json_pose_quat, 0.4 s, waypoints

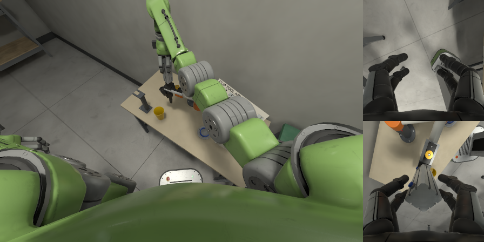R 670 29 1192, 0 0 -100, -99 13 0, 59, tips 19 -37 147, 18 38 147, -18 38 147, -18 -38 147. L 266 616 1119, 0 0 -100, 44 -90 0, 65, tips 18 40 146, 18 -40 146, -18 -40 146, -18 40 146. Base. Camera 97 -2 1649, 45 -4 -89, -9 -100 0
{"right": {"position": [0.670, 0.029, 1.192], "rotation": [0.000, 0.660, -0.752, 0.000], "gripper": 0.059, "thumb": [0.019, -0.037, 0.147], "index": [0.018, 0.038, 0.147], "middle": [-0.018, 0.038, 0.147], "ring": [-0.018, -0.038, 0.147]}, "left": {"position": [0.266, 0.616, 1.119], "rotation": [0.000, -0.974, -0.228, -0.002], "gripper": 0.065, "thumb": [0.018, 0.040, 0.146], "index": [0.018, -0.040, 0.146], "middle": [-0.018, -0.040, 0.146], "ring": [-0.018, 0.040, 0.146]}, "base": [0.000, 0.000, 0.000]}

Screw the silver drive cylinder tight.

{"right": {"rotation": [0.000, 0.659, -0.752, 0.000], "gripper": 0.045, "thumb": [0.019, -0.029, 0.147], "index": [0.018, 0.030, 0.147], "middle": [-0.018, 0.030, 0.147], "ring": [-0.018, -0.030, 0.147]}, "left": {"thumb": [0.018, 0.041, 0.146], "index": [0.018, -0.041, 0.146], "middle": [-0.018, -0.041, 0.146], "ring": [-0.018, 0.041, 0.147]}}
